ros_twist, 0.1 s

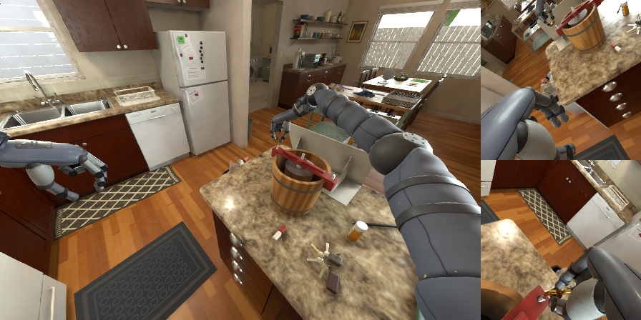R 721 -248 1162, 0 1 -100, 59 81 1, 4, tips 15 34 124, 15 60 126, 7 45 63, -10 43 56, -22 41 51. L 419 300 1244, 0 0 -100, -62 78 0, 30, tips 15 -24 124, 24 -69 125, 6 -69 125, -10 -40 66, -21 -39 59. Base. Camera 137 -11 1513, 79 -10 -61, -12 -99 0

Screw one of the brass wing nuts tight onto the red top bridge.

right_twist: {linear: {x: -0.009, y: 0.001, z: -0.002}, angular: {x: 0.00, y: 0.00, z: 0.00}}
right_gripper: {position: 0.000}
right_thumb: {thumb_x: 0.000, thumb_y: 0.000, thumb_z: 0.000}
right_index: {index_x: 0.000, index_y: 0.000, index_z: 0.000}
right_middle: {middle_x: 0.000, middle_y: 0.000, middle_z: 0.000}
right_ring: {ring_x: 0.000, ring_y: 0.000, ring_z: 0.000}
right_little: {little_x: 0.000, little_y: 0.000, little_z: 0.000}
left_twist: {linear: {x: 0.000, y: 0.000, z: 0.000}, angular: {x: 0.00, y: 0.00, z: 0.00}}
left_gripper: {position: 0.029}
left_thumb: {thumb_x: 0.000, thumb_y: 0.000, thumb_z: 0.000}
left_index: {index_x: 0.000, index_y: 0.000, index_z: 0.000}
left_middle: {middle_x: 0.000, middle_y: 0.000, middle_z: 0.000}
left_ring: {ring_x: 0.000, ring_y: 0.000, ring_z: 0.000}
left_little: {little_x: 0.000, little_y: 0.000, little_z: 0.000}
cmd_vel: {linear: {x: 0.000, y: 0.000}, angular: {z: 0.00}}
